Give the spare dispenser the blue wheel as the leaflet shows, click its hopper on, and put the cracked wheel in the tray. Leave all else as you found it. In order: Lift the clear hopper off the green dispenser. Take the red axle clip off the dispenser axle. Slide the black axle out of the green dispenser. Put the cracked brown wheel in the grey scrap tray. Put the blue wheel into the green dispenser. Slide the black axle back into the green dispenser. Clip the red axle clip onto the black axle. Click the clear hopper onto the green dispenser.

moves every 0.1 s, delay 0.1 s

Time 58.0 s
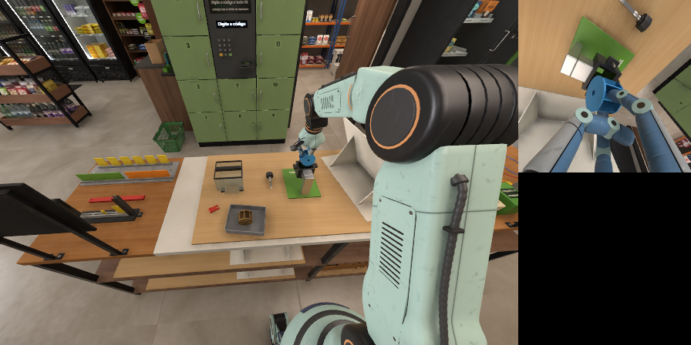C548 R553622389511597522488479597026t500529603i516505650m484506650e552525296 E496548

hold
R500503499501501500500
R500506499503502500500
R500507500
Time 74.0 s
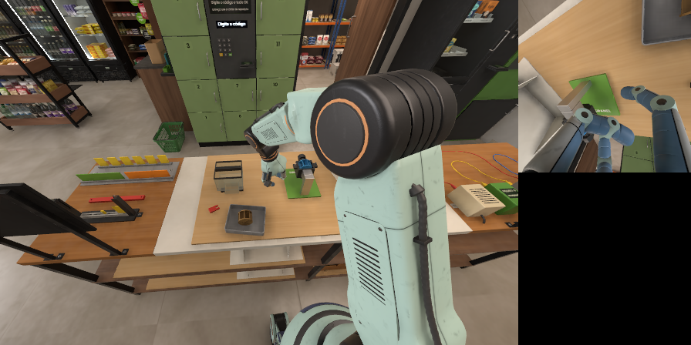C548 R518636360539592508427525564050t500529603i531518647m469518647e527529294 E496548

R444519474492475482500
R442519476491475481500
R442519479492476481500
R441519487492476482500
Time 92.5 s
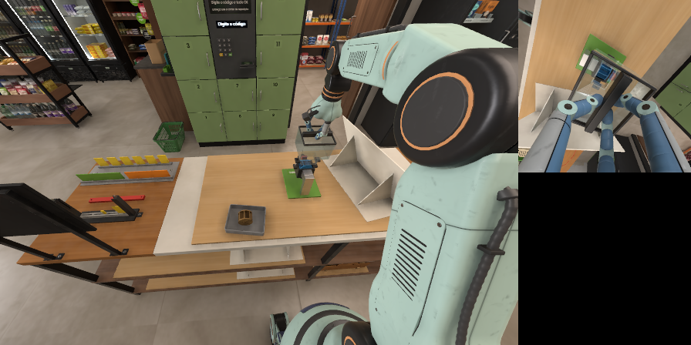C548 R555594385499599515494485599015t500489648i513513647m487513648e555521289 E496548

R498507502
R499505501
R500503500
R500501500
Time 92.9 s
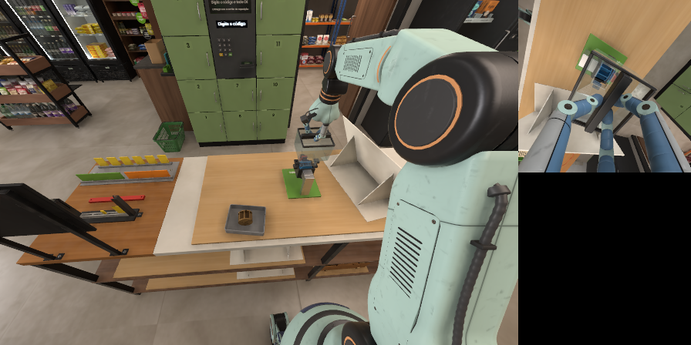C548 R554597385500599514493486599015t500489648i513513647m487513648e555522290 E496548

R499500502
R499499505499500500500
R499500508496500500500
R500501510494500500500
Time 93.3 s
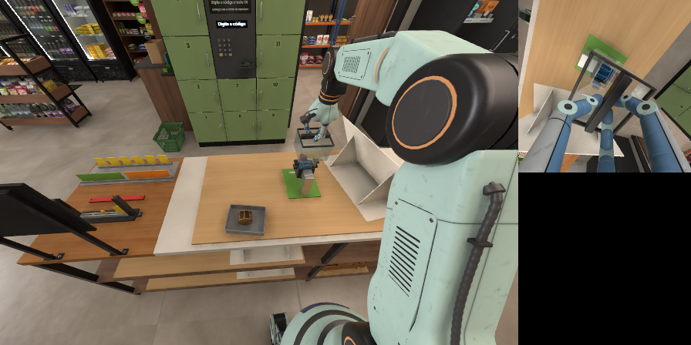C548 R554597387500599512493488599015t500489648i513513647m487513648e555524294 E496548

R500502510493500500500
R500503507494500499500
R499504503
R499504500
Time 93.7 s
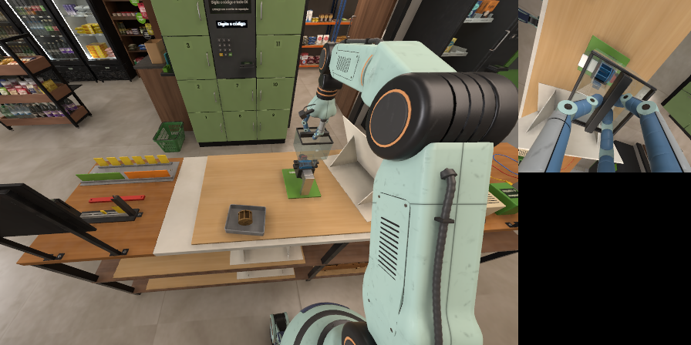C548 R554598390501600503492497600015t500489648i513513647m487513648e555529301 E496548

hold
hold
hold
R500504500
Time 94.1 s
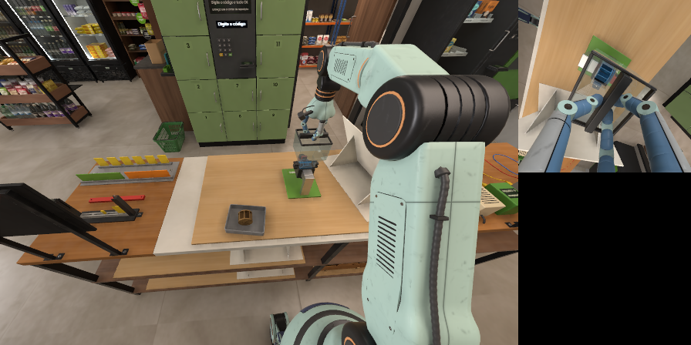C548 R554599390501600503492497600015t500489648i513513647m487513648e554529301 E496548

R500508500
R500509500
R500509500
R500512500
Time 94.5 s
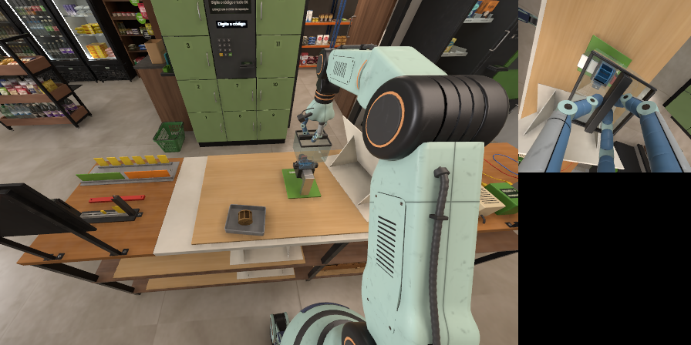C548 R554602390501600504492496600015t500489648i512513647m487513648e554529301 E496548

R500515500
R500515501
hold
hold
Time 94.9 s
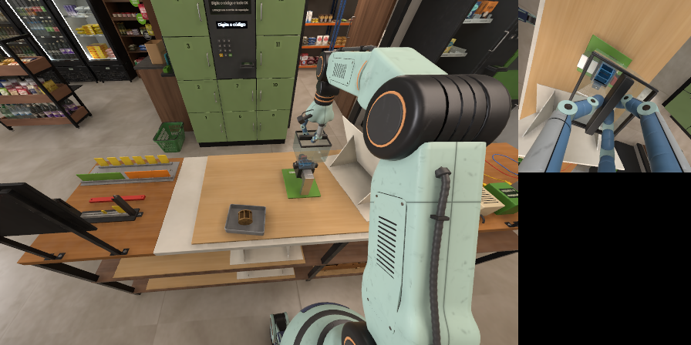C548 R554602390501600504492496600014t500490647i511514647m488514647e555529302 E496548

R500508502
R500504502
R499500502
R499496501
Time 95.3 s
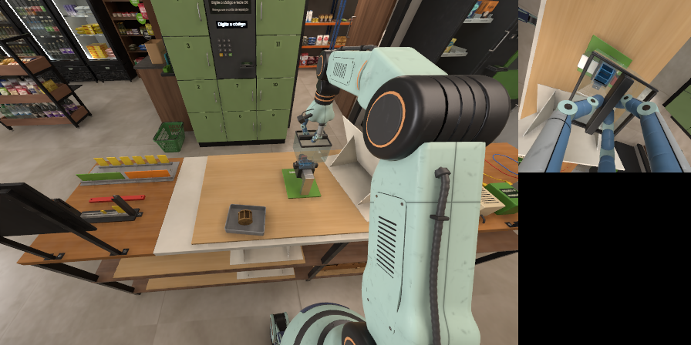C548 R554602390501600503492497600015t500490647i511514647m488514647e555530301 E496548

R500496501
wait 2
R500499501
R499501501
hold
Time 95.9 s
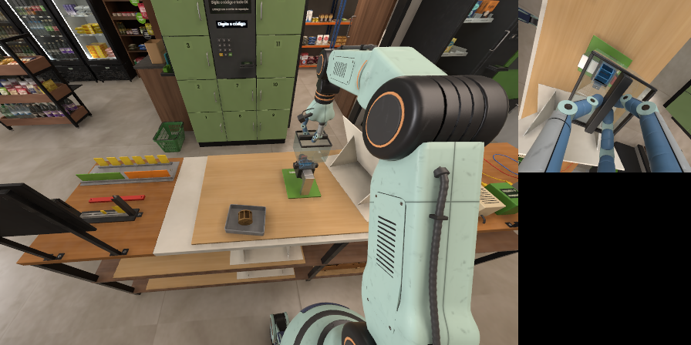C548 R554602390501600503492497600015t500489647i511513647m488513648e555530301 E496548

hold
Rt500493498i512507500m488507500
Rt500488497i509505498m490506499
Rt500488497i509505498m491505498
R500501499t500484498i512506499m487507499
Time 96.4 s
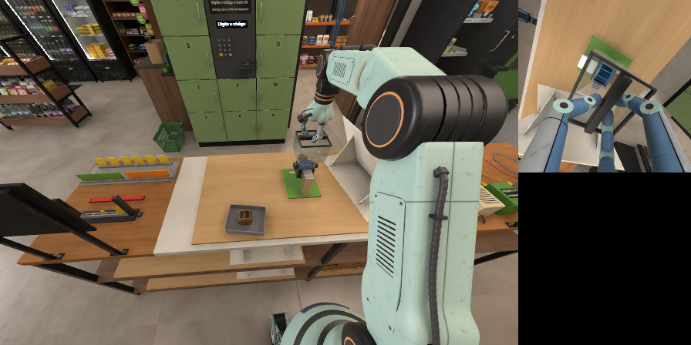C548 R554602390501600503492497600030t500481645i518517646m481517647e555530301 E496548

Rt500493501i517506501m484506500
Rt500499502i515504501m486503501
Ri510501501
Rt500503501
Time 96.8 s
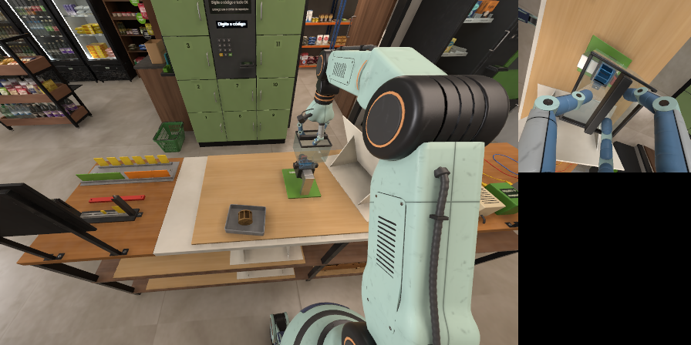C548 R554602390501600503492497600056t500472645i533522646m467523647e554530301 E496548

Rm498499500
hold
hold
R500489500
R500479501
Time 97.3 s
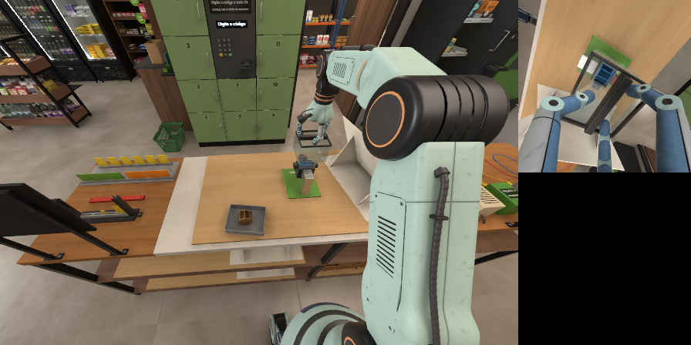C548 R554602390501600503492497600058t500475646i537522647m463521647e555530301 E496548

R500475502498500501500
R500478503497501501500
R500487503
R500495502499500500500
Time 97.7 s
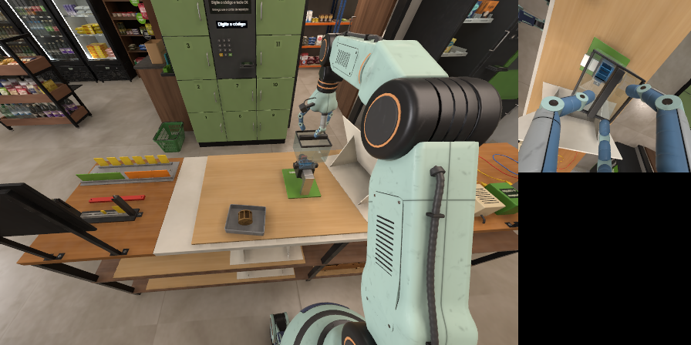C548 R554593390500600501493499600058t500475646i537522647m463521647e555531303 E496548

hold
hold
R501498489t500486500i498498500m502499500
R501496477t500473500i508504500m492505500
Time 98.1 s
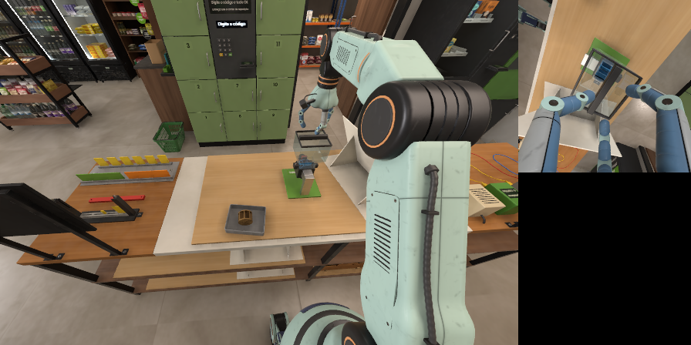C548 R554591390500600500493500600058t500475646i537522647m463521647e555530302 E496548

R502492467t500470500i513507500m487508500
R503491463
R503491462
R502492463
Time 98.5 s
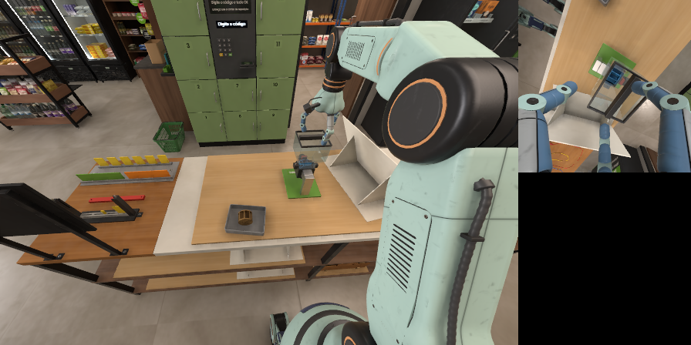C548 R555589378500600501493499600094t500445647i547527647m453528647e555522291 E496548

R502492468
R502494475
R501497487
hold
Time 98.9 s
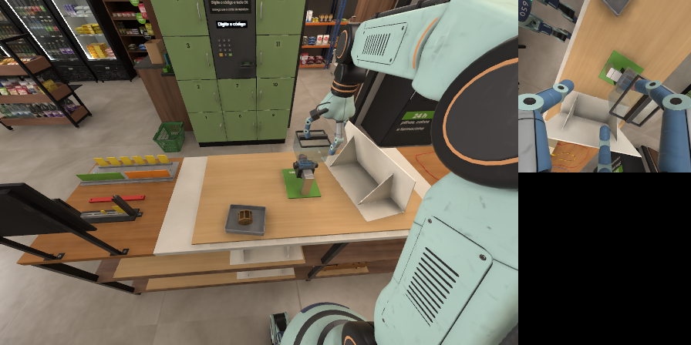C548 R556585364500600501493499600099t500442647i549529647m450529647e555514276 E496548

hold
hold
hold
hold
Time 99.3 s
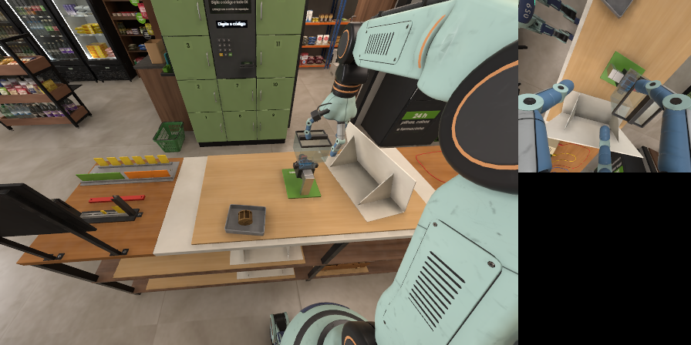C548 R556585363500600500493500600099t500442647i549529647m450529647e555514276 E496548

hold
R500500500
hold
hold
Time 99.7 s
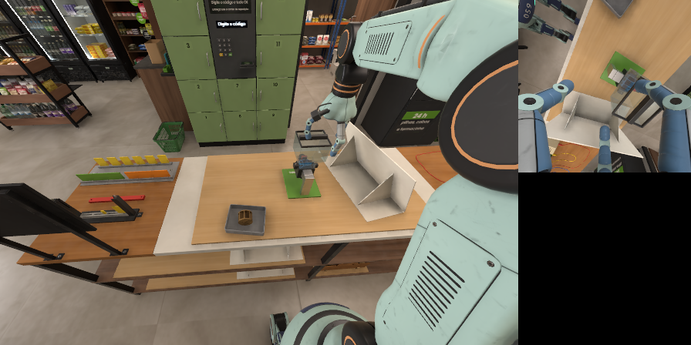C548 R556585363500600500493500600099t500442647i549529647m450529647e555514276 E496548

hold
hold
hold
hold
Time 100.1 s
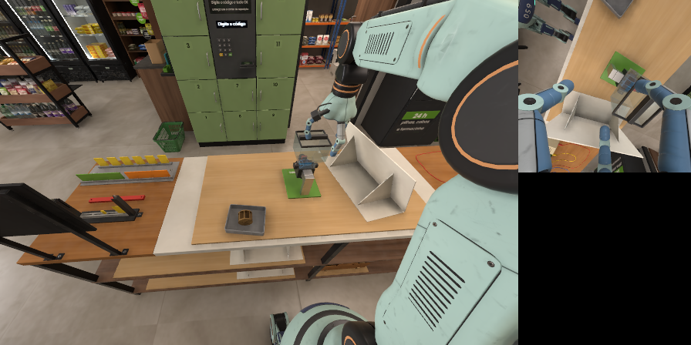C548 R556585363500600500493500600099t500442647i549529647m450529647e555514276 E496548

done
